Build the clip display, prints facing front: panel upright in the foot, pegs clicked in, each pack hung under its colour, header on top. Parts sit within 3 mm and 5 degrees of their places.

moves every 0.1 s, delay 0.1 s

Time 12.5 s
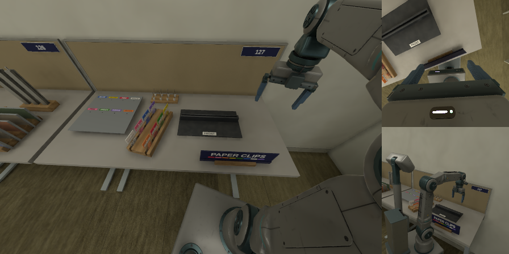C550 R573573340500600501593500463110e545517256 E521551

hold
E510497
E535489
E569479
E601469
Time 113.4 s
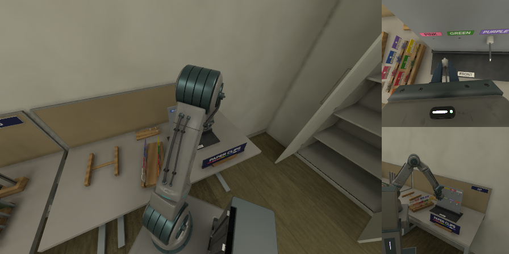C542 R496650403460580545585515550014e502533322 E431543

R506520527502512512500
R499510523501509508500
R494503518501504504500
R495500510
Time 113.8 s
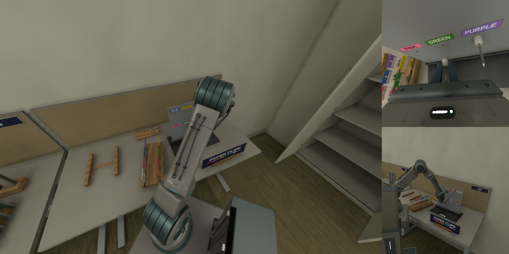C542 R498657414456572553589526538014e513544331 E431543

R498499504
R500499500500501500500
hold
R500500499500500500500
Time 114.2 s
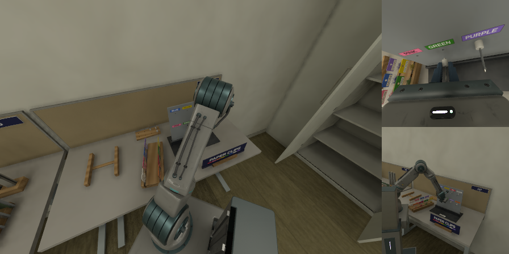C542 R498657416456572554589527537014e513544332 E431543

R500500500
hold
hold
R498498504499500499500
R497496507497500499500
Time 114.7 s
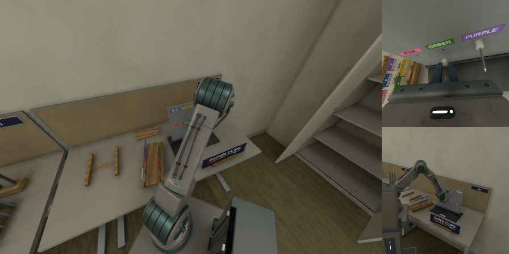C542 R498657416456572554589527537014e514544332 E431543

R496495509497500498500
R496496510497499499500
R497498508
R497499507
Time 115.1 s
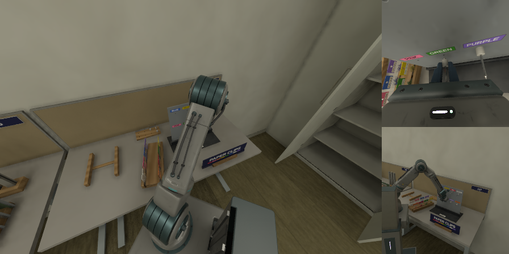C542 R496655419457574551589526537014e509544334 E431543

R497500504
R498500504
R497500506
R495500509
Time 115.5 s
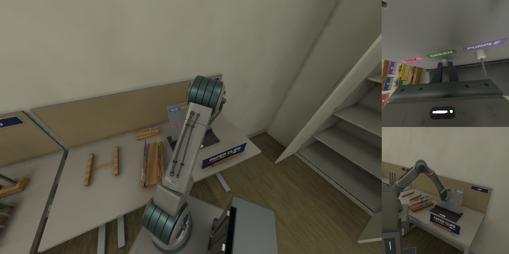C542 R495655422457575550589527537014e508545336 E431543

R494500510
R493501512
hold
R494501512502501500500
